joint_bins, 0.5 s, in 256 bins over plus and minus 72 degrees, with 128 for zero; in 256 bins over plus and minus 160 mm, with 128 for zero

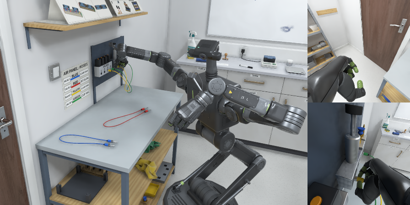R joints 38 102 -18 79 52 -103 126, 304 -785 222, 29 -37 -88, -79 -62 0, 1, tips 13 35 106, 18 57 108, 7 45 62, -11 43 56, -22 42 51. L joints -12 107 53 120 95 -68 77, 460 279 284, 18 -45 -88, -93 -36 0, 13, tips 17 -27 106, 17 -67 107, 6 -44 74, -10 -40 66, -22 -39 59. Torso joints 181. Base. Camera 1009 1086 792, -45 -80 -39, -88 47 4

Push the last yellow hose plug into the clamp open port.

135 132 118 133 132 129 131 8 123 114 135 125 143 137 128 128 128 128 128 128 128 128 128 128 128 128 128 128 128 128 35 128 128 128 128 128 128 128 128 128 128 128 128 128 128 128 128 128 128 128
